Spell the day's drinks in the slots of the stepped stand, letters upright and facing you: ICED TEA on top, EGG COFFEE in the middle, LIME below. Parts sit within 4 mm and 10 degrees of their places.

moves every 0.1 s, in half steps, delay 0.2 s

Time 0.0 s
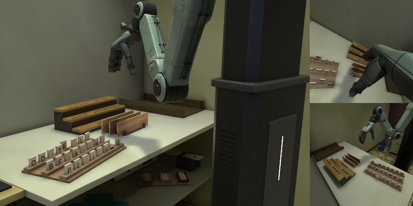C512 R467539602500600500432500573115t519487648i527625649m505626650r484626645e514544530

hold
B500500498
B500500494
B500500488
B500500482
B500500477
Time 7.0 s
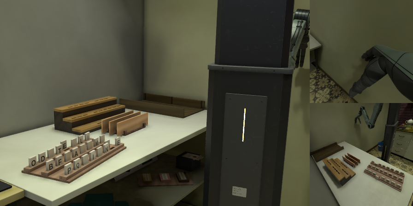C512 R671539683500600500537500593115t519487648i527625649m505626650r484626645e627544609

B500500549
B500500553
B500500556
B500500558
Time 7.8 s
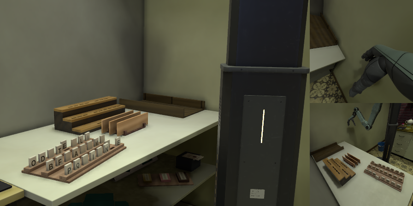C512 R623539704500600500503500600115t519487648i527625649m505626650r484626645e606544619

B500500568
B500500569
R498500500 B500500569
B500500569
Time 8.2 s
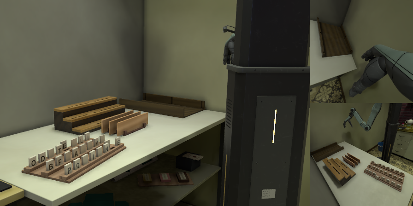C512 R596539707500600500484500599115t519487648i527625649m505626650r484626645e596544621

B500500569
B500500568
B500500567
B500500566
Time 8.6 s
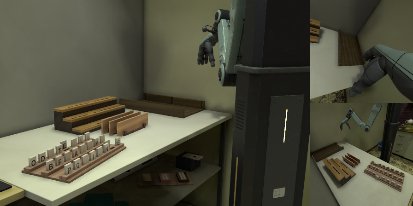C512 R564539705500600500464500593115t519487648i527625649m505626650r484626645e583544620

B500500564
B500500561
B500500558
B500500555
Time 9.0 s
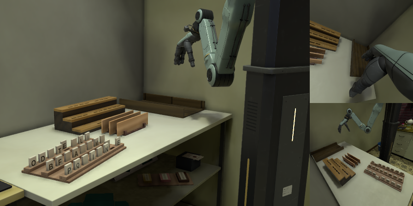C512 R535539697500600500446500584115t519487648i527625649m505626650r484626645e571544618

R503500500 B500500552
B500500548
B500500544
B500500540
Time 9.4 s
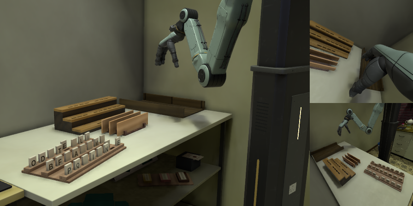C512 R513539686500600500432500574115t519487648i527625649m505626650r484626645e561544613

B500500536
B500500532
B500500527
R501498502 B500500521
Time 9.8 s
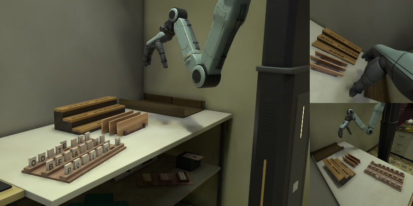C512 R498539676500600500424500565115t519487648i527625649m505626650r484626645e554544609

B500500516
R501500502 B500500511
B500500506
hold
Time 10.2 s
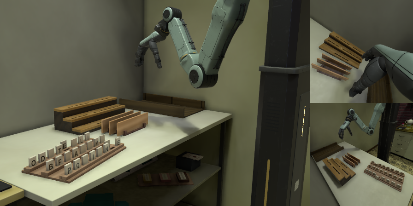C512 R491538670500600500420500560115t519487648i527625649m505626650r484626645e551544607

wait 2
Rm500499500
Ri498500500m500486501r500492501
Ri495500500m501449484r500462497
Ri493500499m502432456r502428468
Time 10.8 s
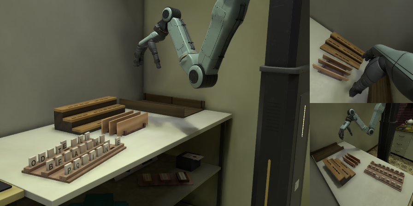C512 R491539669500600500420500560115t519487648i527625649m505626650r484626645e550544606

Rm502447447r502436444
Rm502477461r504465441
Rm501495483r502492464
Rm501498492
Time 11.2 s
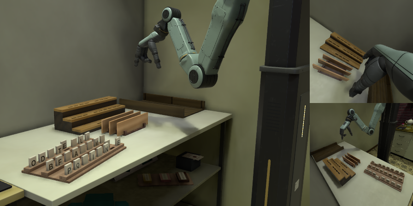C512 R491539669500600500420500560085t519487648i521625648m507557611r485556616e550544606

Rm500500494
hold
R496502498t500503501i499490502
R487504494t500506501i500487502
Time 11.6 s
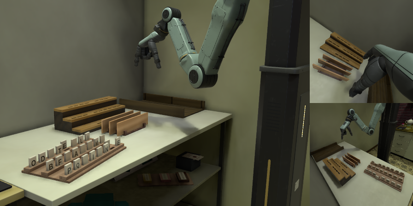C512 R491539669500600500420500560082t520487647i520625648m508552591r487548580e550544606

R469510486t500509501i500486501
R448518475498500501500t500511500i500489500
R431526462497498502500t500511500i500489500
R420530452t500511500i500489500
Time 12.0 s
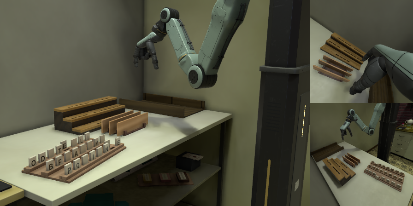C512 R487540668500600500420500560070t520493649i520612650m508552589r487548580e549544605

R416534445498498501500t500510500i500489500
R418534440498496501500t500511500i500489500
R422534435499496503500t500511500i500489500
R426534430501496502500t500511500i500489500
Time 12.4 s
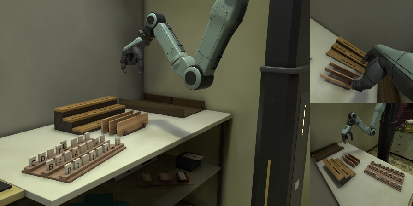C512 R470546658500600498419501559050t520507649i520598650m508552589r487548580e544545600

R428536426501496502500t500511500i501489500
R432536424501494502500t500510500i501489500
R437534421501494502500t500510500i501490500
R439534417502494503500t500510500i500495500
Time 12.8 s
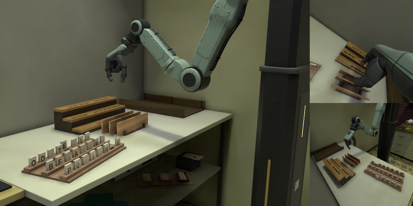C512 R453554643500600498417501556030t520520649i520585650m508552589r487548580e541545592

R443534415502494503500t500511500i500496500
R448534412502494503500t500501499i500497499r500500499
R453534409502492503500t500503499i501492499m500500497r500500497
R459534408502492503500t500501500i500499500m500500501r499500500
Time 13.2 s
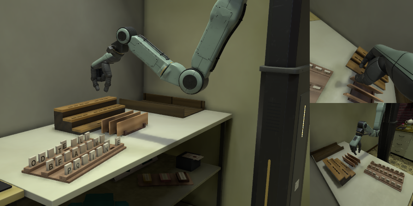C512 R440562625499600499415499552013t520532649i521576650m508552589r487548580e539546585

R465532409502492503500t500503501i500502501m500500501r500500501
R470530418502492503500t500503501
R477522434502492503500t500502499i500499499
R488514456t500502500i499500500
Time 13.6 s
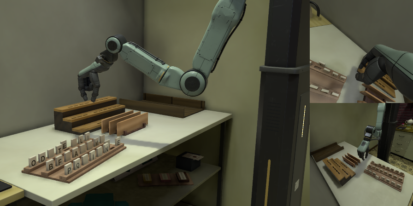C512 R429570602497600502412496547009t520535649i521574650m508552589r487548580e538547576

R493508476499498503500
R498504492
R501500497500498500500i500501500
hold
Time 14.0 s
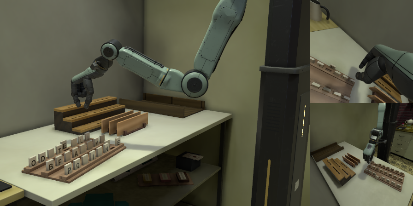C512 R427573594495600502410495544007t520537649i521574650m508552590r487548580e539547574

R500500500
R501504502
R501516502e500516500
R500532500e498534501
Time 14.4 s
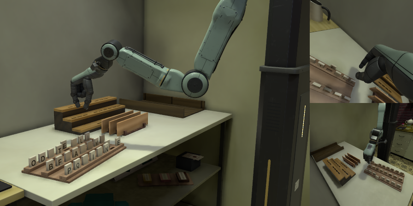C512 R427573594495600503410495543007t520537649i521575650m508552590r487548580e539547574

R500544500e500544500
R500550500e502544499
R500550500e502542499
R500544500e502540499
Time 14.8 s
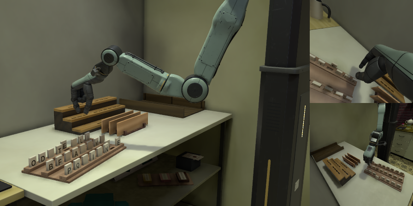C512 R427580594495600502410495543007t520537649i521575650m508552590r487548580e539553574

R500534500e500538500
R500520500e496534500
hold
hold
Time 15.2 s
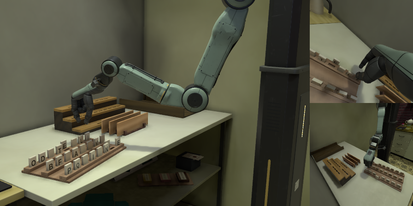C512 R427590594495600502410495543007t520537649i521575650m508552590r487548580e539562574

hold
hold
hold
R499512498
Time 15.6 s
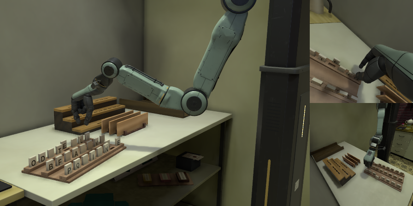C512 R427590594495600502410495543007t520537649i521575650m508552590r487548580e539564574

R496524498
R494536494500502500500
R493542492
R494538494
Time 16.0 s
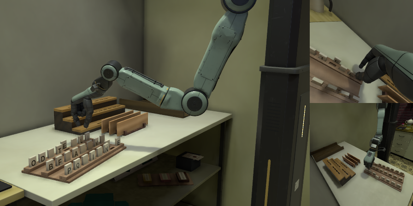C512 R426594593495600502410495544007t520537649i521575650m508552590r487548580e539565574

R496530498
R497524499
R500522500t500503500i500498500
R500520500t499506500i500495500
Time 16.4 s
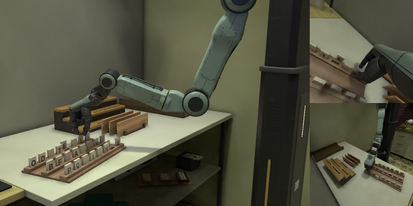C512 R425602592496600502410495544007t520537649i521575650m508552590r487548580e540565574

R500518500
R500512500t500506500i501495500
R500508500t500506500i501495500
R500506500t500506500i500495500
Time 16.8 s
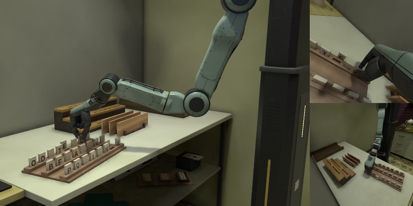C512 R425606592496600502410495544000t519542649i521570650m508552590r487548580e541565574

Rt500503499i500497499
Rt501506497i501494497m500500497r500501497
R500498500i501493497m500500496r500500496
R500486500t501508498i501492498
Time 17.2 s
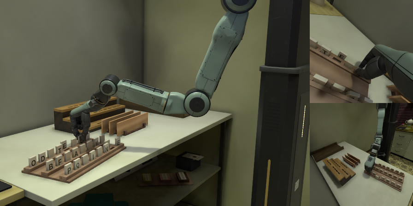C512 R425607592495600502410495544000t519545649i521569651m508552590r487548580e541565574

R500472500t501508498m500500496r500500497
R501458502m500500496r500500497
R500448507
R502450527499502498500m500500496r500500497
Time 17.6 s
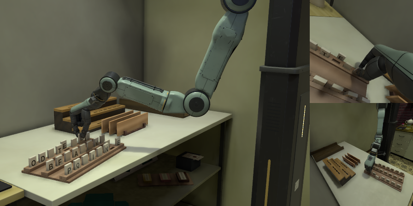C512 R425603592495600502410495544000t519545649i522568651m508553584r487548575e541565574

R506456553499504498500
R507466579500506500500m500500496r500501497
R509476597500508500500
R509488606500508500500
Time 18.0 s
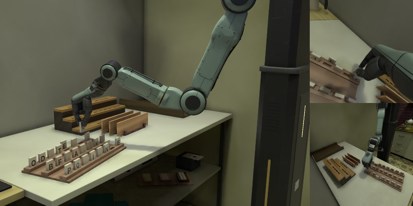C512 R426592600495600502411495546000t519545649i522568651m508553580r487549572e538564576

R509496606500508500500m500501499r499502499
R510500608500508500500
R512504607503510501500
R511508605503510501500
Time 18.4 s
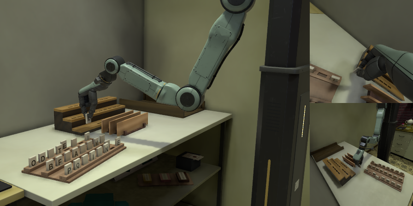C512 R428590624496600502414495551000t519545649i522568651m508553578r486550570e536562583

R508512604503508501500
R510518603500508500500
R510522599500508500500
R507524582501506502500
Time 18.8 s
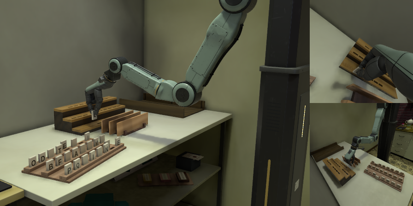C512 R430592647496600503418495557000t519545649i522568651m508554578r486551570e533560592

R506526561503506501500
R504524537
R501522518
R501514506
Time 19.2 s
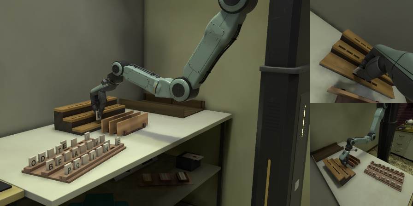C512 R432598664496600503420495560000t519545649i522568651m508554578r486551570e531557600

R501504502
hold
hold
hold
hold
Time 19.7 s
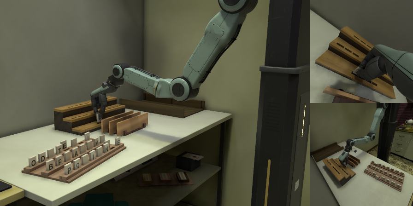C512 R432600665496600503421495561000t519545649i522568651m508554578r486551570e531556600

R499500498
hold
R499498498
hold
hold
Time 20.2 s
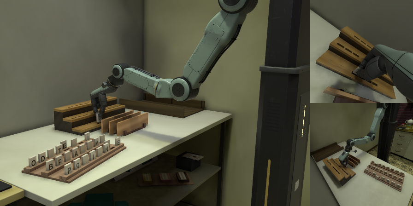C512 R432600665496600503421495561000t519545649i522568651m508554578r486551570e531556600

hold
R503504498502502503500
R506508499503502505500
R505514497502502503500
R500514500
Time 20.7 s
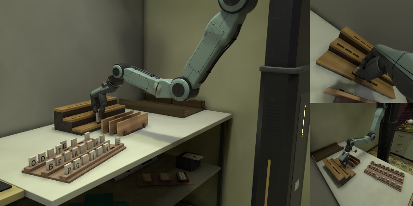C512 R432600665495600504421493561000t519545649i522568651m508554578r486551570e532557600

R500512500
hold
hold
hold
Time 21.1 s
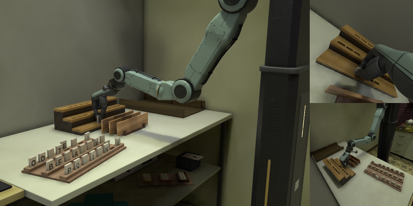C512 R432603665493600505422492562000t519545649i522568651m508554578r486551570e533558599

hold
R500504500t502506498i501494498
R500508500t500502499i500498499
R500508500t500499500i500501500
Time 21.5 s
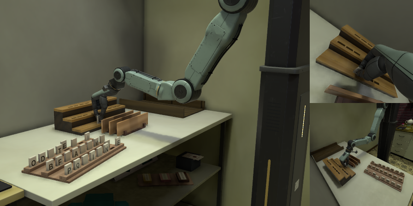C512 R432603665493600505422492562000t519545649i522568651m508554578r486551570e533558599

R500506500
Rt500499500i500501500
Rt500499500i500501500
R500484500t500497500i499503500
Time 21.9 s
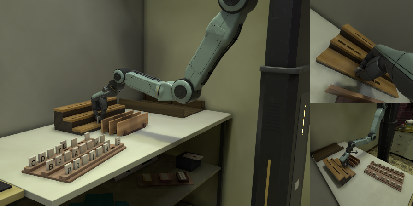C512 R432605665493600505422492562000t519544649i522569651m508554578r486551570e533558599

R501468497t500494500i499506500m500500502r500499503
R503460486r500498506
R503458470500498500500m500497506r501498507
R506464443t501499500m500499504r501499506
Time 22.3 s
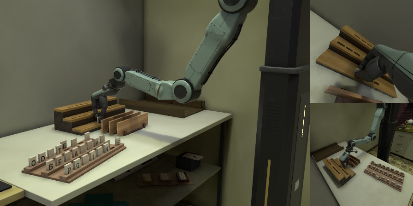C512 R432601665493600505422492562003t519541649i521572651m508554578r486551570e533558599

R509470418499496498500r500499504
R512478402499494498500m500500503
R510486396499494498500m500500503
R512492395499494498500r500500501
